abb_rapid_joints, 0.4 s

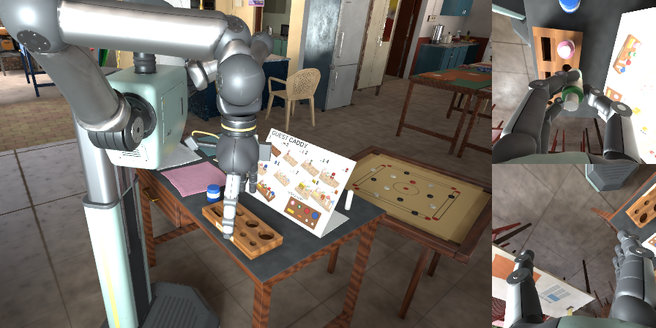R joints -1 138 10 110 -76 47 31, 412 -438 1218, 0 1 -100, 0 100 1, 126, tips 0 -75 145, 23 74 147, 0 74 147, -23 74 147. L joints 118 30 -111 141 -67 10 65, 342 111 1000, 1 0 -100, 68 73 0, 26, tips 0 21 144, 23 -1 144, 0 -22 147, -23 -5 146. Torso joints 755. Base. Camera 493 -955 1565, -11 89 -45, 99 15 4
T_ROB_R: MoveAbsJ [-1.0,138.1,9.8,110.1,-75.8,47.0,31.2], vmax, fine, tool0;
T_ROB_R: g_MoveTo 126.1;
T_ROB_R: Set_thumb [0.0,-75.3,145.1];
T_ROB_R: Set_index [23.0,73.6,146.7];
T_ROB_R: Set_middle [0.0,73.6,146.7];
T_ROB_R: Set_ring [-23.0,73.6,146.7];
T_ROB_L: MoveAbsJ [118.3,30.0,-110.8,140.6,-67.3,10.2,65.1], vmax, fine, tool0;
T_ROB_L: g_MoveTo 26.0;
T_ROB_L: Set_thumb [0.0,21.3,144.2];
T_ROB_L: Set_index [23.0,-0.9,144.0];
T_ROB_L: Set_middle [0.0,-22.4,146.7];
T_ROB_L: Set_ring [-23.0,-4.9,146.3];
Set_torso [754.9];
Set_base [0.0,0.0,0.0];

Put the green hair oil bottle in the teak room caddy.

T_ROB_R: MoveAbsJ [-0.7,138.2,10.1,110.6,-75.9,47.1,31.7], vmax, fine, tool0;
T_ROB_L: MoveAbsJ [118.4,30.6,-110.9,141.1,-67.3,10.1,65.0], vmax, fine, tool0;
T_ROB_L: g_MoveTo 11.4;
T_ROB_L: Set_thumb [0.0,11.0,140.4];
T_ROB_L: Set_index [23.0,-1.6,144.0];
T_ROB_L: Set_middle [0.0,-8.6,141.9];
T_ROB_L: Set_ring [-23.0,-3.6,145.9];
Set_base [18.8,-21.5,-1.1];
